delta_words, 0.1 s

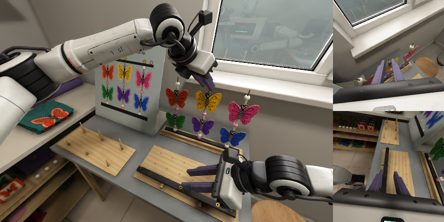R 73 447 221, -62 71 32, 46 0 89, 38. L 143 214 435, 55 71 43, 62 0 -79, 23. Base. Camera 1253, 0 60 80, 100 0 0

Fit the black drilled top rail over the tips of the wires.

R left 2 down 8 near 9 ccw 2 L left 26 up 15 near 22 tipaway 0 B500500500
